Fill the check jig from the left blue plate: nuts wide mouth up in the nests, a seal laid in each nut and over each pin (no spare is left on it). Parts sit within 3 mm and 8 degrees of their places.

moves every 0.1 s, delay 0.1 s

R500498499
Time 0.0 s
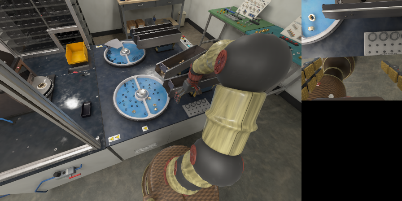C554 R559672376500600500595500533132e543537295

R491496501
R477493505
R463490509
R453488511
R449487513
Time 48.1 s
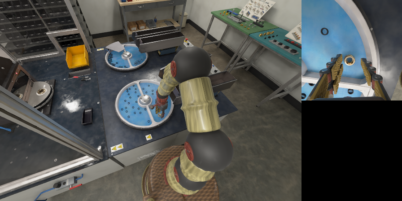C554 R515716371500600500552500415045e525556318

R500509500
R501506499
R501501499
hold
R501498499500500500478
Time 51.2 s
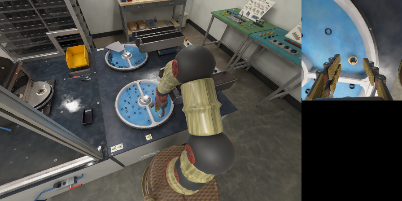C554 R515711371500600500552500414055e526553315

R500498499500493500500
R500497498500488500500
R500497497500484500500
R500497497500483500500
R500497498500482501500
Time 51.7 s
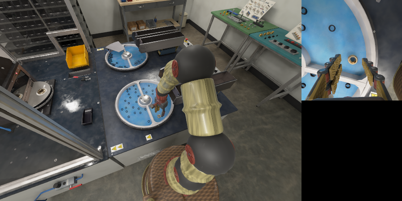C554 R515711370500600500565500424048e526553315

R500497498500482501500
R501497498500482500500
R500498498500482500500
R500498498500482500500
R500498498500482500500
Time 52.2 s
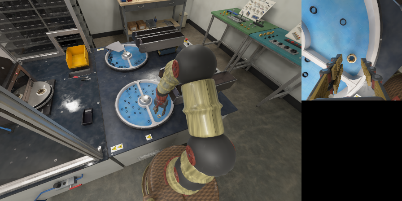C554 R514710370500600500587500451045e526552314

R500498498500482500500
R500498498500483500500
R500499498500483500500
R500503498500485500500
R500510497500491500500
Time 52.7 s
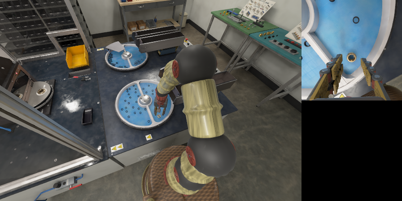C554 R514710369500600500598500483045e526552313

R500510498500496500500
R501505499
hold
hold
hold
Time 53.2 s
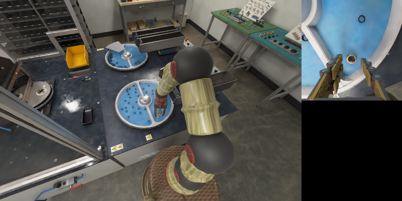C554 R514714368500600500600500492045e525554315

R501504499
R501510500
R501513500
R501511500
R501506499
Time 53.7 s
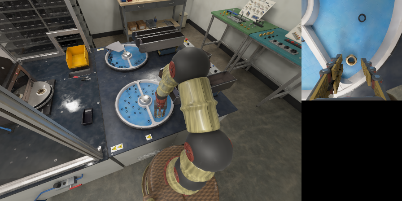C554 R514718369500600500600500492045e524557318

hold
hold
R501498499500500501478
hold
hold
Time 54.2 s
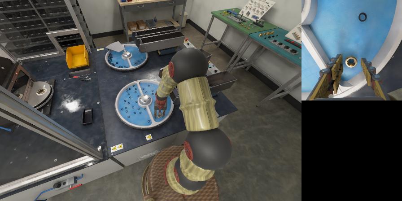C554 R514719369500600500600500492045e525558320

hold
hold
hold
hold
hold
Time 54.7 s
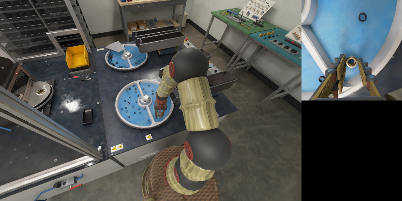C554 R514719369500600500600500492029e525558320

R500497499
R500487499500500500492
R501477499
R501474499
R501478499
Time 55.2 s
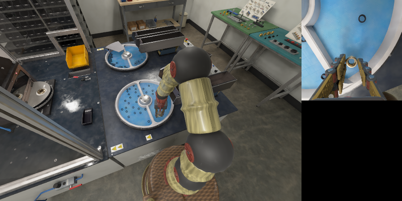C554 R514715368500600500600500492029e525555316

R501487500
R500495500
hold
hold
hold
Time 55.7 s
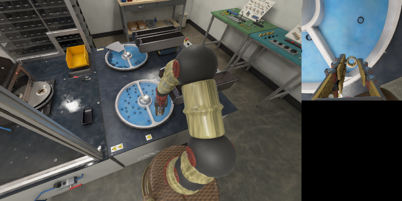C554 R514709369500600500600500492029e526552313

hold
R512499488500498500500
R524499477500496500500
R536499471501494500500
R544499472500493500500
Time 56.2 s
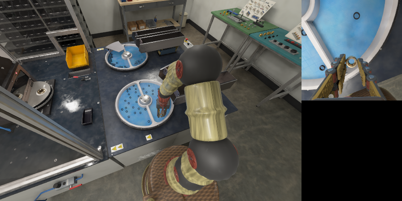C554 R519709364499600500600501495029e529550309

R551500483500492500500
R554501497499491499500
R554502510499491498500
R552503518500491498500
R551502522500492498500
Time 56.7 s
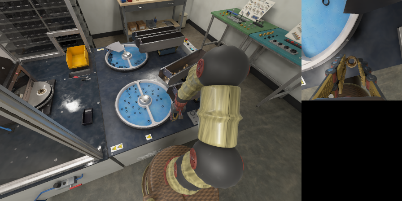C554 R545710359498600500599502510029e541549308

R551501523500492499500
R551501523501492499500
R551502524501493498500
R550502524500493498500
R547503522500492499500
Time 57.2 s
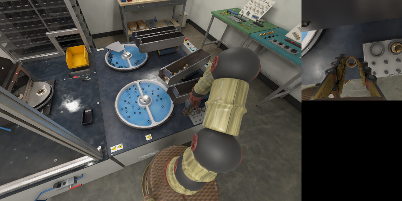C554 R573712370499600500597501525029e555555316

R533510516501494499500
R518516508
R506512503
hold
R499498499
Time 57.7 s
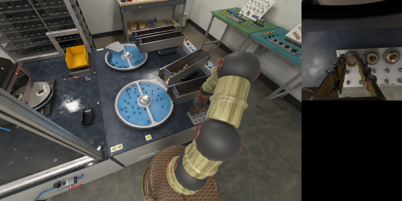C554 R588718377499600500595501532029e564563322

hold
hold
hold
hold
R498498499
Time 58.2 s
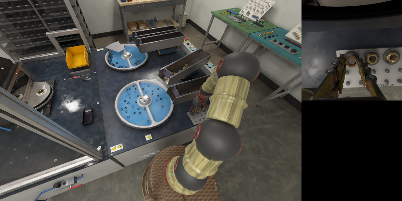C554 R588718378500600500595500532029e564563322

hold
R499498499
hold
hold
R500503499
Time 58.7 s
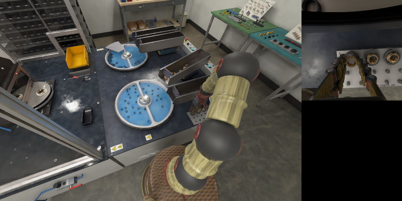C554 R588718378500600500595500532029e564563322

R500507499
R499508499
R499505500500500500510
R499502499
hold
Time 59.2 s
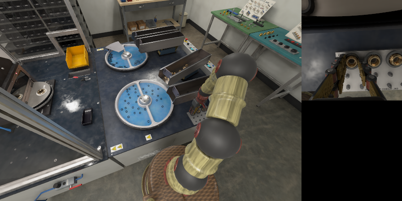C554 R588722378499600500595501532029e565565324

hold
hold
hold
hold
hold
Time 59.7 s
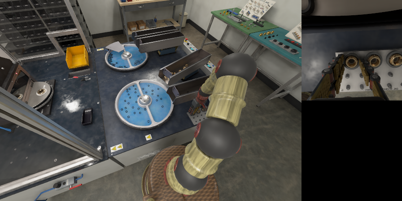C554 R588722378500600500595501532039e565565325

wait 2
R499484498
R495470496500500500488
R479470488501499500500
R462481478500498500500
R454490473500497500500
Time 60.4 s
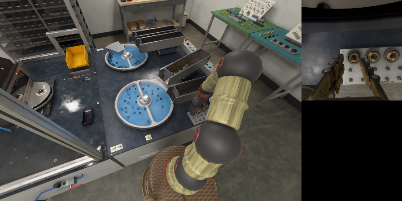C554 R584713376499600501594500533039e560558318

R452494473499497500500
R452497473499498501500
R451497473499498501500
R451497473500498501500
R450497475500497501500
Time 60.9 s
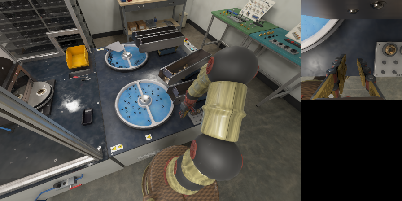C554 R559710362501600500593499537027e547551310

R448497482499497501500
R447497494499497501500
R450497511500496502500
R456497526500496502500
R466497539500497502500
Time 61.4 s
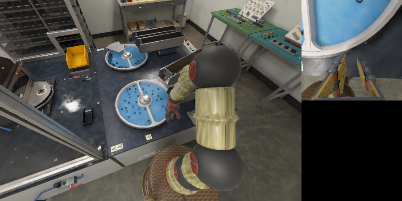C554 R531709358501600500590499543027e534549307

R475498547500497501500
R483498552500497501500
R487498553500497501500
R489498554
R489498553501498501500
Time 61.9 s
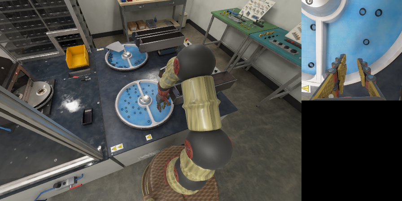C554 R518709382501600499588500548027e527555320

R489498553501497501500
R490500550501497501500
R493508536
R497515519
R499511506
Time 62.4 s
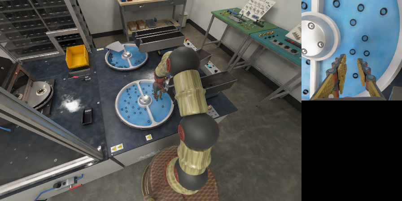C554 R512710409500600499586501551027e525567335

hold
hold
hold
R500508500
R499518500
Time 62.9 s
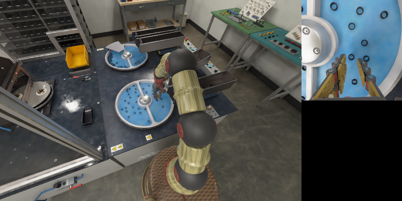C554 R512713411500600500586500551027e524569337

R499519499
R500513499
R500505499
hold
hold
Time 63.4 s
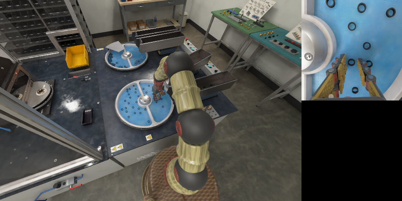C554 R512721411500600500586500551027e524574340

hold
hold
R501499499500500500485
hold
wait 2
R500498499
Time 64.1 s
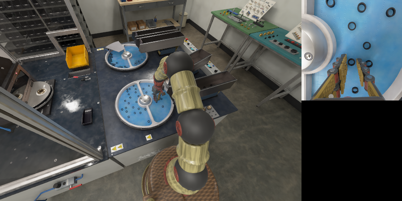C554 R512721411500600500586500551020e523574340

hold
R500496499
R500487499
R500477499
R501474499
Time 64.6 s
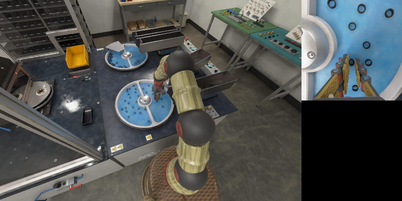C554 R512718410500600500586500551013e524572339

R501478499
R500486500
hold
hold
hold
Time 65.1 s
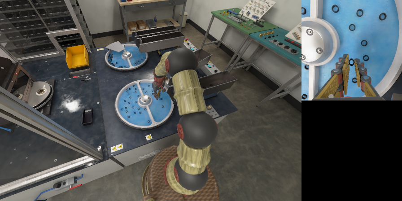C554 R511711411500600500586500551013e524568336

R501498499
hold
R501498498
R502498498
hold
hold
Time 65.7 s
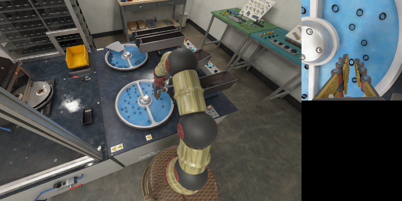C554 R512710411500600500586500551013e524567336

hold
R494496485500499500500
R491494470
R499494456501498500500
R510496449500497500500
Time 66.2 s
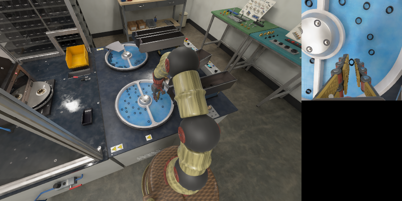C554 R510709402500600500585500552013e524564331

R517497447
R520498448499498500500
R523499449499498500500
R525499451499498500500
R531500454499498500500
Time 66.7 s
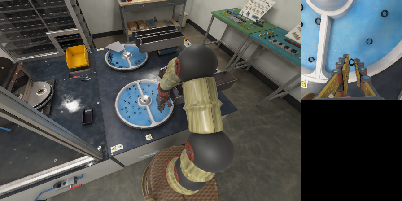C554 R520709375500600501583500556013e528554317

R537500459499498499500
R544500470499497499500
R550501481499497500500
R554502493499498500500
R555502503499498499500
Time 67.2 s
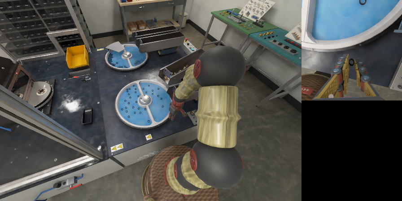C554 R542710358499600500580501560013e538549307

R555502510500497499500
R554501515
R554501516500498498500
R554501516500498498500
R554502516500498498500
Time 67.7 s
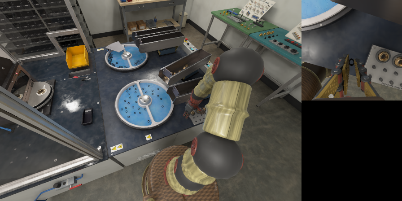C554 R571711364499600500577501563013e553553311

R554501516500498498500
R553501516500498499500
R553501516500498499500
R554501516500498498500
R554501516500498498500
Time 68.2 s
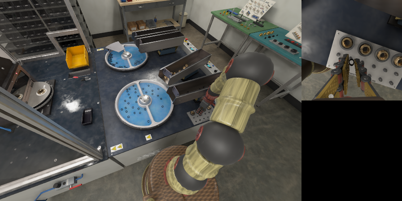C554 R600713372499600500575501566013e568560317

R554501516501498499500
R553501516501498499500
R552502515500498499500
R547503513500498499500
R530509509
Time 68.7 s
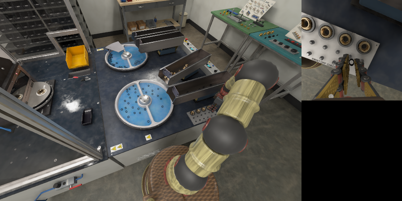C554 R629715380499600499572502569013e583570322

R511513503
R501509500501500498500
hold
hold
hold
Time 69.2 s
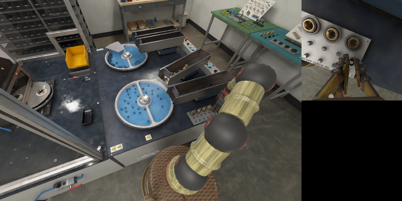C554 R634719382500600500572500569013e588575324

hold
hold
R499498500
R498498500
hold
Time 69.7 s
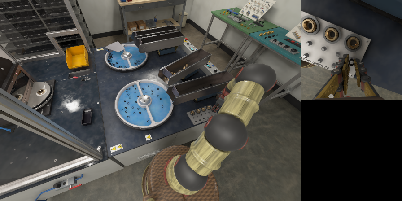C554 R634720382500600500572500569013e587575324

hold
hold
R500500499
R500502499
R499503499
R499503499
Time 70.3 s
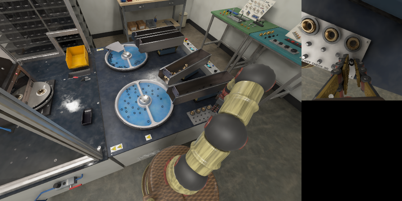C554 R634721382500600500572500569013e588576325

R499504499
R499504499500500500509
hold
R499503499
hold
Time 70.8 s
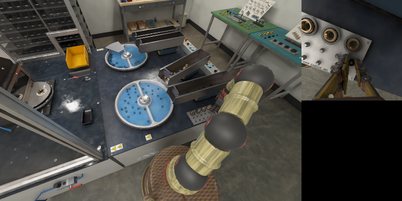C554 R634722383500600500572500569015e588577326

hold
hold
hold
hold
R500498499
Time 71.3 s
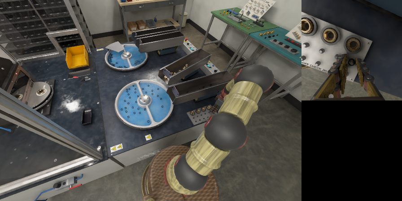C554 R634723383500600500572500569022e588578326

hold
hold
R499498498500500500487
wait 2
R500498499
hold
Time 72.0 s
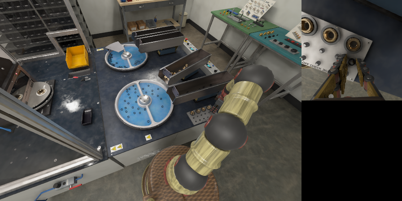C554 R634723382500600500572500569021e588578326

hold
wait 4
R499498499500500500510
R499498499500500500506
hold
hold
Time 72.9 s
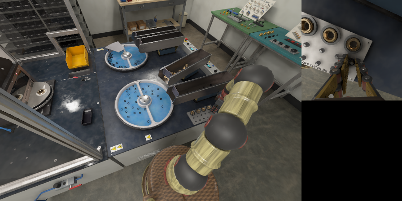C554 R634723382500600499572500569016e588578326

hold
hold
hold
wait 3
R500498499501500500487
hold
